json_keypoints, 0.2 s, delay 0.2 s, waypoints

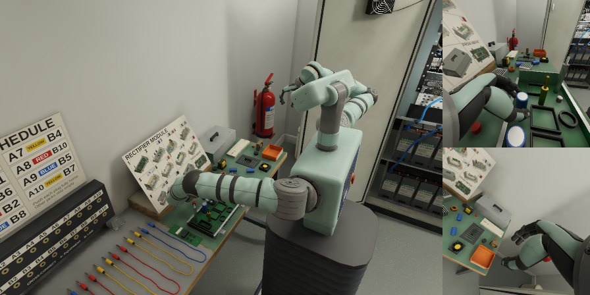R 296 -408 371, 0 0 -100, 98 -18 0, 39, tips 13 14 105, 20 64 106, 5 65 105. L 462 55 47, -61 -38 -70, -50 86 -3, 35, tips 13 -16 105, 20 -64 106, 5 -63 105. Base. Camera -121 825 995, 46 -69 -57, -85 -53 -4
{"right": {"points": [296.2, -408.3, 490.7, 267.6, -403.0, 370.6, 325.1, -413.5, 370.7], "thumb": [12.9, 13.5, 104.9], "index": [20.0, 64.5, 105.8], "middle": [5.4, 64.8, 105.5]}, "left": {"points": [534.5, 100.0, 131.2, 447.8, 78.8, 46.4, 475.6, 30.8, 48.1], "thumb": [12.9, -15.6, 104.6], "index": [20.0, -63.9, 105.5], "middle": [5.2, -63.4, 105.3]}, "base": [0.0, 0.0, 0.000]}

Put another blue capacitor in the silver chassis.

{"right": {"points": [296.3, -407.4, 490.8, 267.7, -402.3, 370.8, 325.3, -412.8, 370.8], "thumb": [12.8, 13.3, 104.8], "middle": [5.4, 64.2, 105.4]}, "left": {"points": [541.8, 104.3, 148.2, 454.9, 83.4, 63.4, 483.2, 34.7, 65.1], "thumb": [12.3, -14.8, 104.6], "index": [20.0, -63.2, 105.5], "middle": [5.2, -63.1, 105.3]}, "base": [-0.1, -0.4, 0.000]}
